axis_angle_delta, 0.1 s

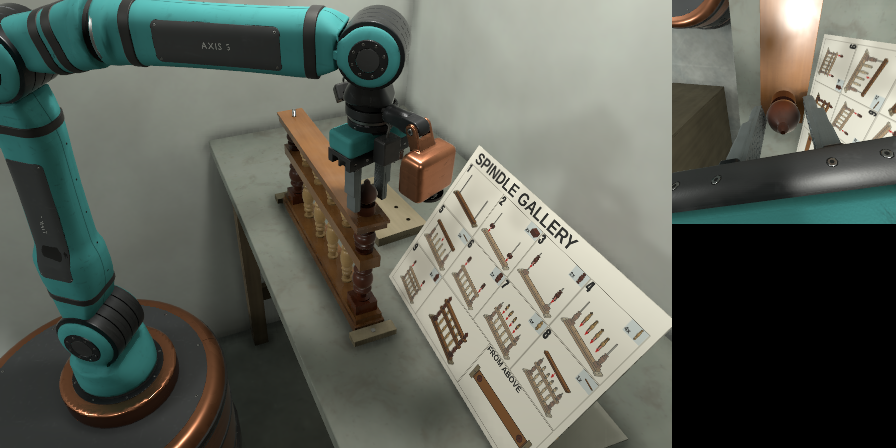R 581 -230 262, -1 0 -100, 88 48 -1, 42. Camera 413 -864 718, 15 78 -61, 98 -19 0

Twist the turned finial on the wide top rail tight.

position: -0.1 0.0 0.0; rotation: 0.00 -0.01 1.00 36.0
